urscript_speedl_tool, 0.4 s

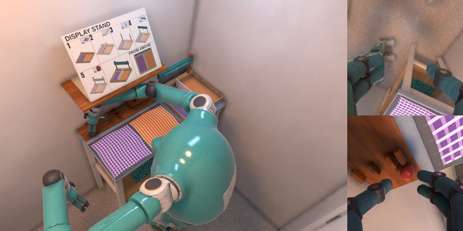R -377 1213 853, -28 95 -9, 28 -1 -96, 34, tips 0 -26 146, 12 25 146, -12 25 147. L -324 1122 398, 15 99 -1, -89 14 43, 60, tips 0 39 146, 12 -38 146, -12 -38 146. Base. Camera 1270, 7 77 63, 100 -8 0

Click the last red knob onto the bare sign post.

speedl(in_tool([-0.008, 0.002, 0.002, -0.02, 0.02, -0.17]), a=5) # right
rq_move(187) # right
set_thumb([0.000, 0.000, 0.000]) # right
set_index([0.000, 0.000, 0.000]) # right
set_middle([0.000, 0.000, 0.000]) # right
speedl(in_tool([0.000, 0.000, 0.000, 0.00, 0.00, 0.00]), a=5) # left
rq_move(132) # left
set_thumb([0.000, 0.000, 0.000]) # left
set_index([0.000, 0.000, 0.000]) # left
set_middle([0.000, 0.000, 0.000]) # left
set_base([0.000, 0.000, 0.000])
